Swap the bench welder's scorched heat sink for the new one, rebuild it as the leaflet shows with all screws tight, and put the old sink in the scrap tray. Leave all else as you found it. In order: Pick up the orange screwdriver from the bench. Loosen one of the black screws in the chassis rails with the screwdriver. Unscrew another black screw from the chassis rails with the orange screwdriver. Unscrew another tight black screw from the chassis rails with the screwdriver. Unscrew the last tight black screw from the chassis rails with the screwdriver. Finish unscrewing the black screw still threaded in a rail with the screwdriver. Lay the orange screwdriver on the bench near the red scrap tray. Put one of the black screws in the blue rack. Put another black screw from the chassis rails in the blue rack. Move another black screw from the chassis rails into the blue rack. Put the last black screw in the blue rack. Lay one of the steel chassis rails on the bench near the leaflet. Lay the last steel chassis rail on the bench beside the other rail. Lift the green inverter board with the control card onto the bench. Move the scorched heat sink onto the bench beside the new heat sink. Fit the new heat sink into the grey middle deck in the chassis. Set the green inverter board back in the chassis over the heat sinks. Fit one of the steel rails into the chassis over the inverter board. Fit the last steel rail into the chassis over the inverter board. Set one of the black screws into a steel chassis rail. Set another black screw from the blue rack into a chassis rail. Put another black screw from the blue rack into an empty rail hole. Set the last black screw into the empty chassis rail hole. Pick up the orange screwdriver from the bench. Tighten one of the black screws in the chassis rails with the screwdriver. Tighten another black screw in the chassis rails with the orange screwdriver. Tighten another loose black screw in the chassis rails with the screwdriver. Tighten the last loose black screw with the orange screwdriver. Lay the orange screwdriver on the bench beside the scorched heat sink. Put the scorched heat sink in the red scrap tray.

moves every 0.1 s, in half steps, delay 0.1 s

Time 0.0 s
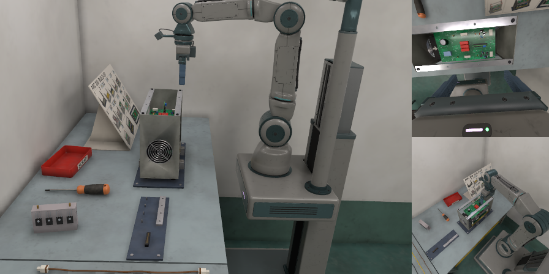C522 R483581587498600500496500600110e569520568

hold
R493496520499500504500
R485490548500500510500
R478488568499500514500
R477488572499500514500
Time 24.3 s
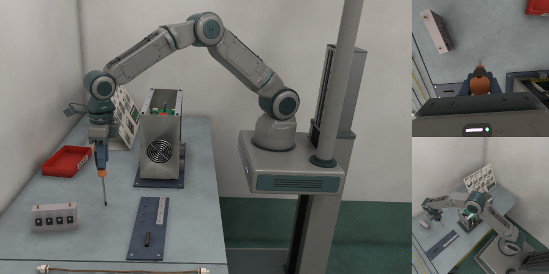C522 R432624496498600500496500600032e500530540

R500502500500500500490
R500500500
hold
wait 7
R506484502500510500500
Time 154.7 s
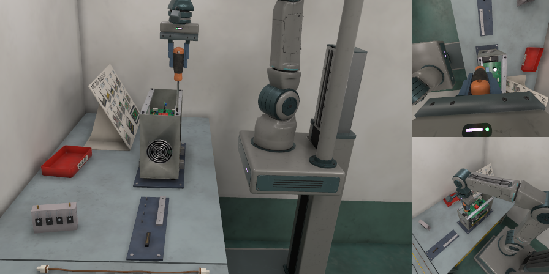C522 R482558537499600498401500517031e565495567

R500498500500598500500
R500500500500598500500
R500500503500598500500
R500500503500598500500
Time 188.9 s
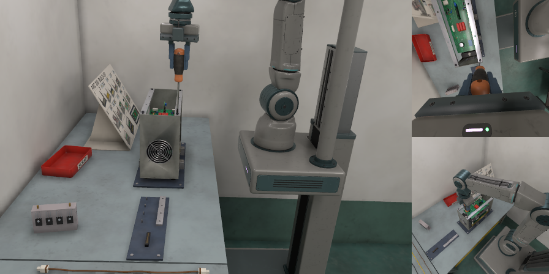C522 R482560536500600502600500492031e565495565

R499504502500486500500
R499502502500472500500
R500502500500464500500
R500504500500458500500
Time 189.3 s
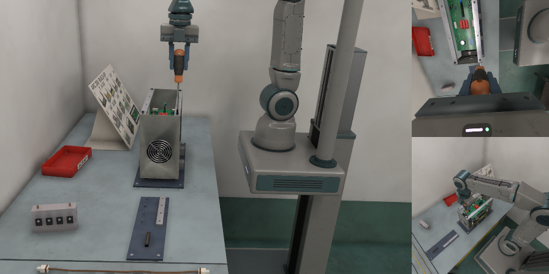C522 R482560536500600502600500510031e565495565

R500504500500434500500
R500504500500410500500
R500504500500400500500
R500504500500398500500
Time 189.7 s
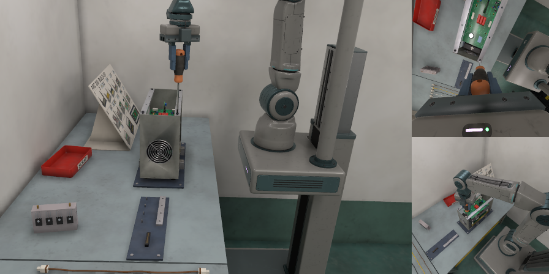C522 R483560537499600501577500564031e565495565

R500504500500398500500
R499504502500396500500
R500504500500396500500
R500502500500398500500
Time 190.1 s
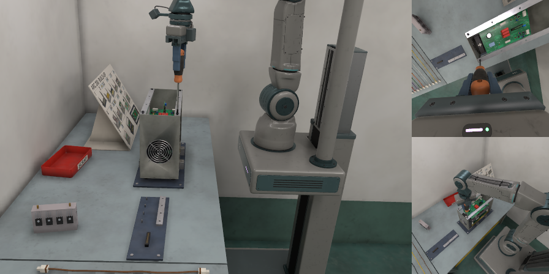C522 R483560537498600500510500599031e566495566

R498502499500398500500
R498502499500396500500
R498502499500396500500
R498502499500396500500
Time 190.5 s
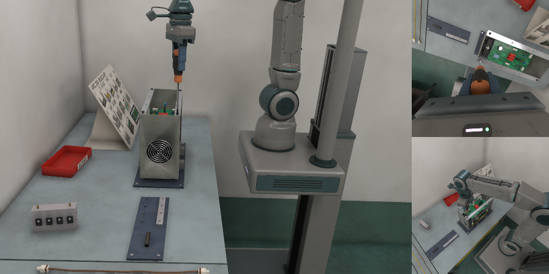C522 R483560537499600498431500572031e565495566

R500502497500398500500
R500502497500398500500
R501502498500396500500
R500500500500404500500
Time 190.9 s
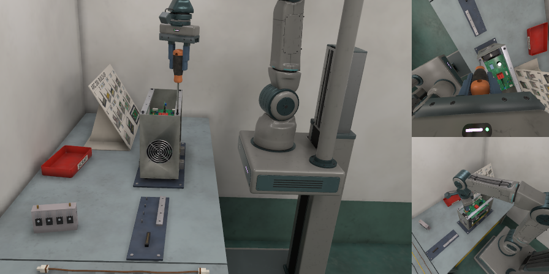C522 R482560537500600498401500514031e565495566

R500500500500440500500
R500500500500478500500
hold
hold
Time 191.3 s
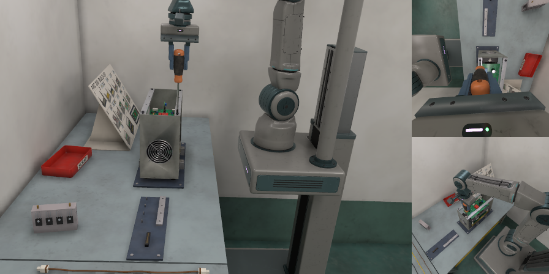C522 R482560537500600498401500487031e565495566

R500500500500456500500
R500500500500414500500
R501502498500398500500
R501502498500404500500
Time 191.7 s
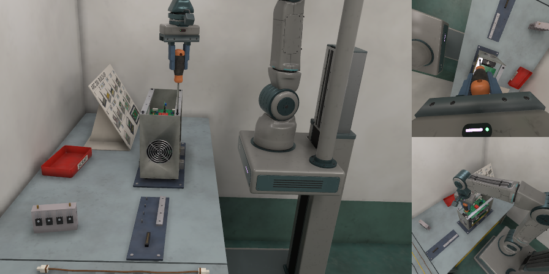C522 R482560537501600498420500440031e565495566

R501502498500440500500
R500502500498478499500
hold
hold
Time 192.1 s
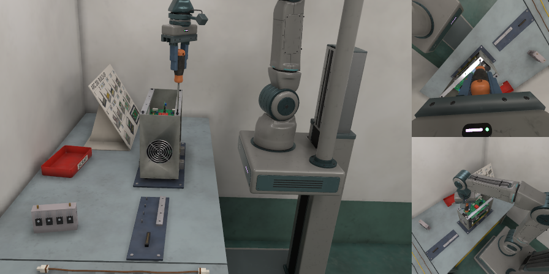C522 R482560537501600499440500420031e565495566

R501502498500462500500
R501502498500424500500
R501502498500410500500
R501502498498414499500
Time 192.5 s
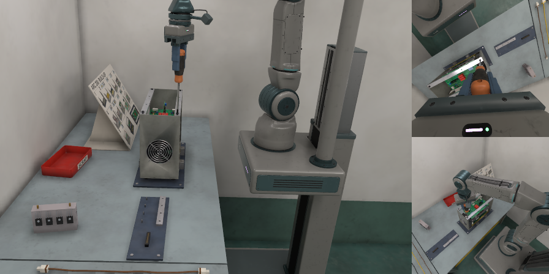C522 R482560537501600500480500402031e565495566

R500502497498446499500
hold
hold
hold
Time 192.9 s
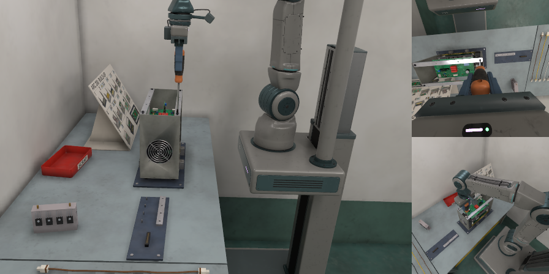C522 R482560537502600500504500400031e565495566

R500498500498500499500
R500492500
R502486501
R502486501500508500500
R499492502500542500500
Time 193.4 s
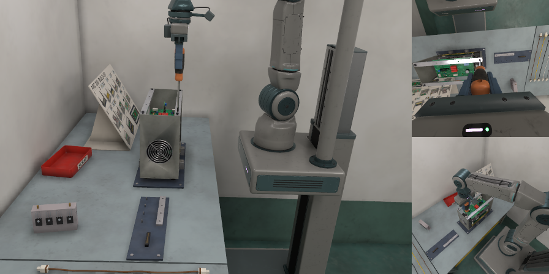C522 R482558537502600500502500400031e565495566

R497496500500578500500
R497498500500594500500
R500500500500598500500
R500500500500598500500
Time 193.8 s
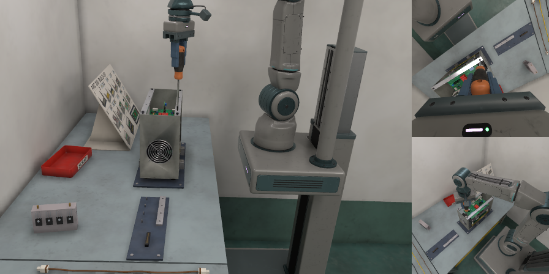C522 R482557537502600498441500419031e565495566

R500500500500598500500
R499500502500598500500
R500500503501598498500
R500498503501598498500
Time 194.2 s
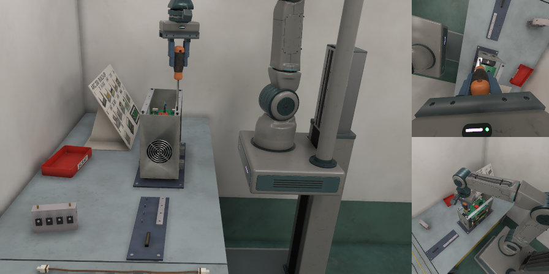C522 R482558537501600498402500480031e565495566

R502498501500598500500
R502500501500598500500
R502500501500600500500
R499500502500600500500
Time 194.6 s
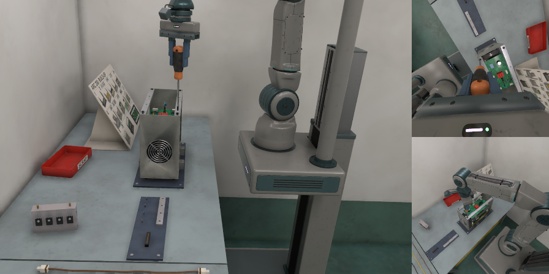C522 R483557537499600498415500552031e565495566

R500498500500598500500
R502500501500598500500
R502500501500598500500
R500498500500598500500
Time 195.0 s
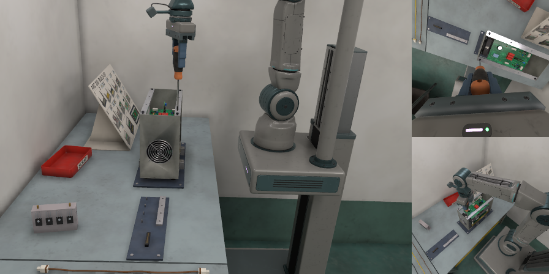C522 R483558537498600500472500596031e566495566

R501498498500598500500
R501500498500598500500
R502500501500598500500
R500498500500598500500
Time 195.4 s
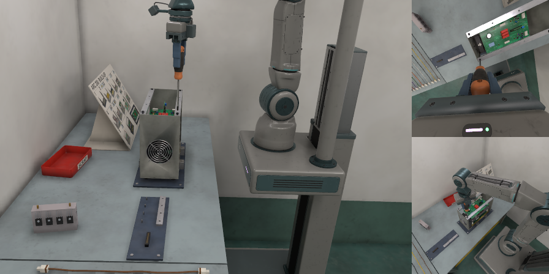C522 R483557537498600501552500585031e566495566

R500498500500598500500
R501500498500600500500
R501500498499600502500
R501500498499598502500
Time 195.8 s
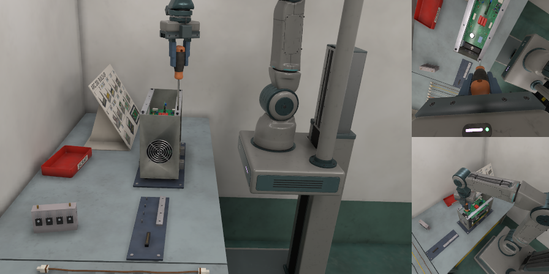C522 R483557536499600502596500527031e566495565

R500500500500590500500
R500500500500556500500
R500498500500520500500
R500498500500504500500
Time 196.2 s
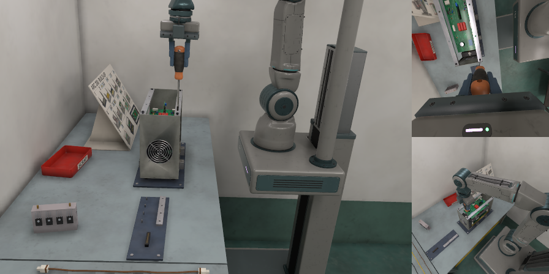C522 R483557536500600502600500493031e566495565

hold
hold
hold
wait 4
R502504501
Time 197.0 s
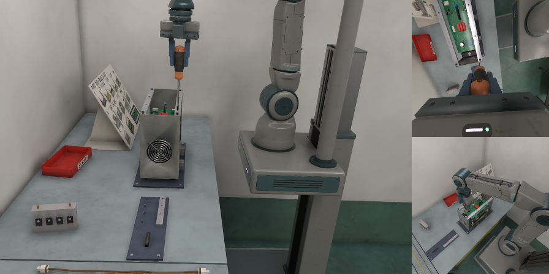C522 R482557536500600502600500492031e566495565

R502508501
R502510501
R500510500
R500508500
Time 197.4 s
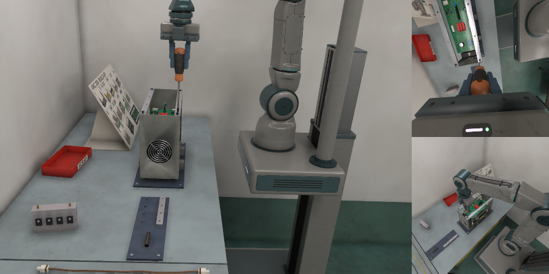C522 R482560536500600502600500492031e566495565

R500506500500498500500
R502504501501486498500
R500504500501470498500
R499504502500464497500
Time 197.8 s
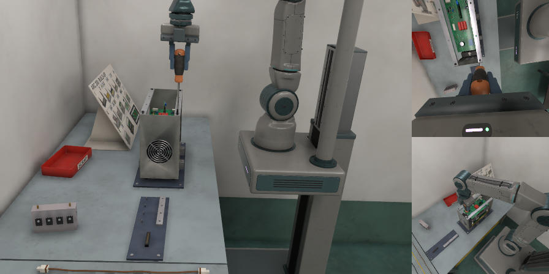C522 R483560536499600502600501503031e566495565

R499504502500458497500
R499504502500438500500
R502504501500422500500
R499504502500446500500
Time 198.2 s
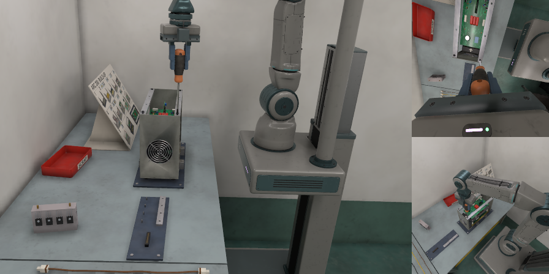C522 R483560536499600502586501550031e566495565

R499504502501480498500
R500504500501496498500
hold
R500504500500492500500
